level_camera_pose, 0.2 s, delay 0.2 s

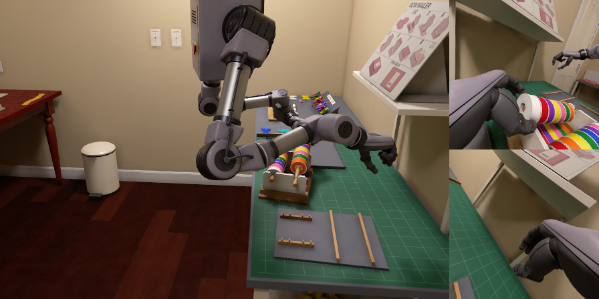R 449 453 997, 42 91 7, 82 -41 40, 30, tips 15 24 124, 22 69 125, 5 69 126, -11 40 66, -27 38 59. L 311 536 1400, -15 56 -81, -91 25 34, 52, tips 15 -14 124, 23 -80 125, 5 -80 125, -12 -43 56, -28 -40 51. Base. Camera 670, 0 38 93, 100 0 0
R612613499542591507582459540030t500500500i500500500m500500500r500500500l500500500 L578634600485556419409525534052t500500500i500500500m500500500r500500500l500500500 B500500500

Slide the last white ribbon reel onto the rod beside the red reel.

Rt500500501r500500499 L577634596485556418409525534037t501485498i499508499m500507498
